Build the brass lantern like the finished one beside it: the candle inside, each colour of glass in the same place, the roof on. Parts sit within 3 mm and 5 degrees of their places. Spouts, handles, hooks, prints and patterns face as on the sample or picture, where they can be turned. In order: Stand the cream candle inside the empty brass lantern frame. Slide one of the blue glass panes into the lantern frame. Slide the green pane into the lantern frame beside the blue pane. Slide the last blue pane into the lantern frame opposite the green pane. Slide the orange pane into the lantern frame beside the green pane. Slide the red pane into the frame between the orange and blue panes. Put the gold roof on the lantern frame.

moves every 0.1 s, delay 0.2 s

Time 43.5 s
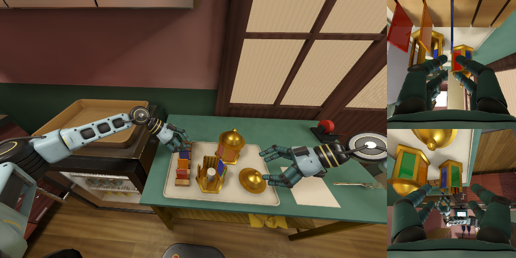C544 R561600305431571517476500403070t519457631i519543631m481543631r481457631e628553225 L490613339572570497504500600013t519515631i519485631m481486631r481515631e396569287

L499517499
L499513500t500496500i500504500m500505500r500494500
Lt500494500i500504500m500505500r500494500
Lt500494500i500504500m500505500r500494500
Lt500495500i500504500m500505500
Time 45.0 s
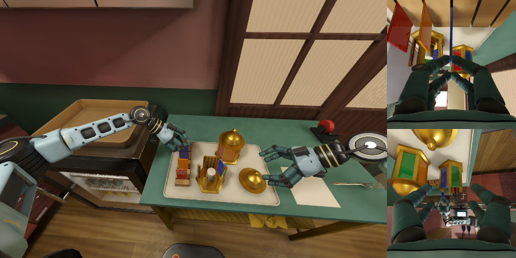C544 R561600305431571517476500403070t519457631i519543631m481543631r481457631e628553225 L490609339572570499501500600000t519506630i519491630m481494631r481505631e395566287

L500464500499478503500
L500465499498478503500
L502466499498477503500
L506469496498477502500
L511472491499477502500
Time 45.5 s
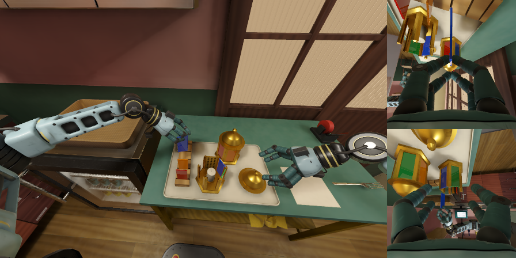C544 R561601305431571517476500403070t519457631i519543631m481543631r481457631e628553225 L490594340565574519470502595000t519506630i519491630m481494631r481505631e392558285

L517481486498477503500
L523489482498477503500
L525495480498477503500
L526498479499477503500e529483521
L526499480499477503500
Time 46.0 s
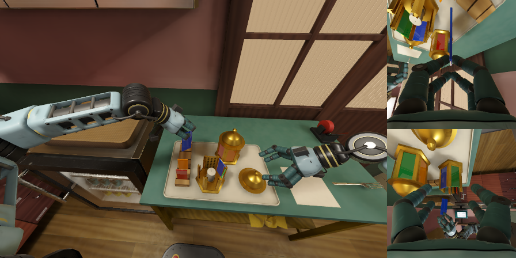C544 R561601305431571517476500403070t519457631i519543631m481543631r481457631e628553225 L498587335552577537440502580000t519506630i519491630m481494631r481505631e397551290

L525500480499478502500
L524502481499481502500
L521505482499485501500
L515508486499491501500
L508509491
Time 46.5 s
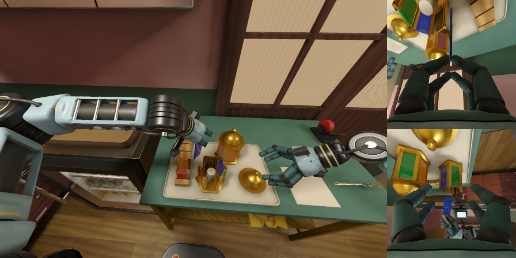C544 R561600305431571517476500403070t519457631i519543631m481543631r481457631e628553225 L508587327535579550419500558000t519506630i519491630m481494631r481505631e412545299

L503507495
hold
hold
hold
L499504500500500499500
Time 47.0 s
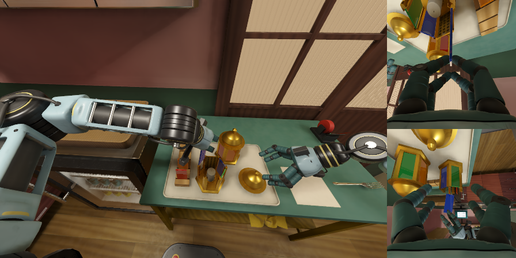C544 R561600305431571517476500403070t519457631i519543631m481543631r481457631e628553225 L511590325533580550417500555000t519506630i519491630m481494631r481505631e416545301

L500507501
L502507505
L504503508
L502501508
L499500507
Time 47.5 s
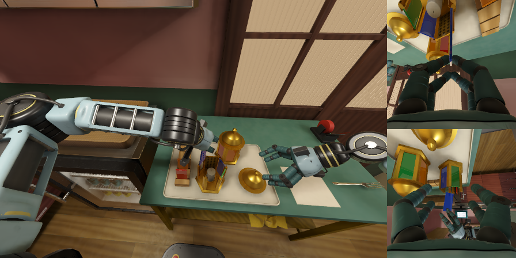C544 R561600305431571517476500403070t519457631i519543631m481543631r481457631e628553225 L512592327534580550417500555000t519506630i519491630m481494631r481505631e417547301

L498501503
L499502500
L498505496502500499500
L496508493504500497500
L493513490507500495500
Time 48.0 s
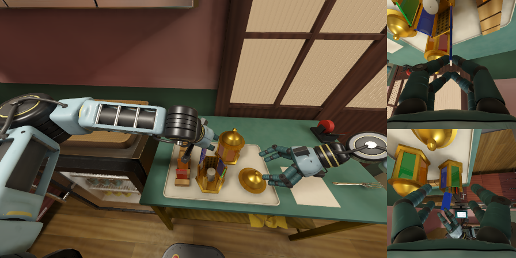C544 R561600305431571517476500403070t519457631i519543631m481543631r481457631e628553225 L512593328534579551417500555000t519506630i519491630m481494631r481505631e417547301

L492518488509500494500
Re501501501 L493524489508501494500e488531496
L495530491506501496500e492543496
L497535495e494549495
L498536497502500499500e497543494
